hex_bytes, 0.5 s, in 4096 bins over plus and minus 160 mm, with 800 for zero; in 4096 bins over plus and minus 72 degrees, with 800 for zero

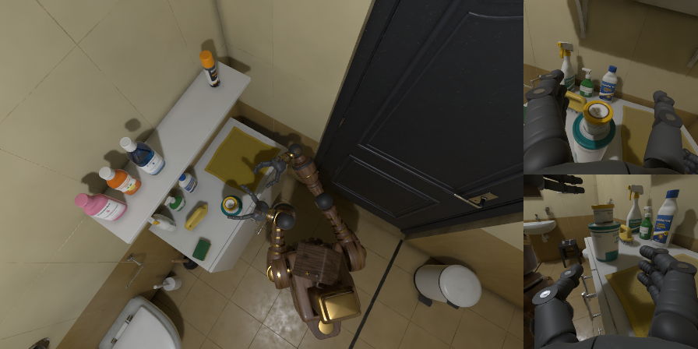R -62 1377 419, -77 5 -64, -64 -3 77, 83, tips 0 -52 145, 23 50 147, 0 50 147, -23 50 147. L -167 1218 257, -93 -2 37, 37 -15 92, 126, tips 0 76 145, 23 -74 147, 0 -74 147, -23 -74 147. Camera 2275, -5 95 30, 100 5 0

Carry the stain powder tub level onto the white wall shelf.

7E47FD7FC7FF8008005548008008008008008008008008008008008007E78087FC7FF800800000800800800800800800800800800800800800
